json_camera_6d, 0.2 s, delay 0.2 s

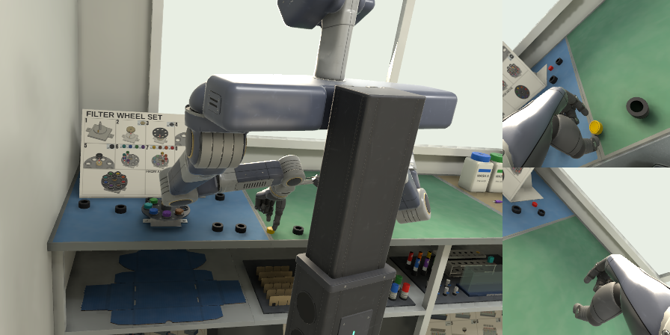R 326 -26 1442, -12 94 32, -47 -33 82, 25, tips 15 19 124, 15 75 125, 6 44 74, -10 40 66, -21 39 59. L 63 167 1342, -12 94 31, 29 33 -90, 26, tips 15 -19 124, 15 -75 126, 6 -43 74, -10 -40 66, -21 -39 60. Base. Camera 613, 11 -94 -32
{"right": {"position": [0.326, -0.026, 1.442], "rotation": [-0.877, 0.053, -0.478, -0.466, -0.334, 0.819], "gripper": 0.025, "thumb": [0.015, 0.019, 0.124], "index": [0.015, 0.075, 0.125], "middle": [0.006, 0.044, 0.074], "ring": [-0.010, 0.040, 0.066], "little": [-0.021, 0.039, 0.059]}, "left": {"position": [0.063, 0.167, 1.342], "rotation": [0.950, 0.015, 0.313, 0.290, 0.334, -0.897], "gripper": 0.026, "thumb": [0.015, -0.019, 0.124], "index": [0.015, -0.075, 0.126], "middle": [0.006, -0.043, 0.074], "ring": [-0.010, -0.040, 0.066], "little": [-0.021, -0.039, 0.060]}, "base": [0.000, 0.000, 0.000]}

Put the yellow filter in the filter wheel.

{"right": {"position": [0.326, -0.026, 1.442], "rotation": [-0.877, 0.054, -0.478, -0.467, -0.334, 0.819], "gripper": 0.025, "thumb": [0.015, 0.019, 0.124], "index": [0.015, 0.074, 0.125], "middle": [0.006, 0.044, 0.074], "ring": [-0.010, 0.040, 0.066], "little": [-0.021, 0.039, 0.059]}, "left": {"position": [0.063, 0.168, 1.342], "rotation": [0.951, 0.014, 0.310, 0.288, 0.333, -0.898], "gripper": 0.022, "thumb": [0.015, -0.023, 0.124], "index": [0.015, -0.070, 0.126], "middle": [0.006, -0.044, 0.073], "ring": [-0.010, -0.040, 0.066], "little": [-0.022, -0.040, 0.059]}, "base": [0.000, 0.000, 0.000]}
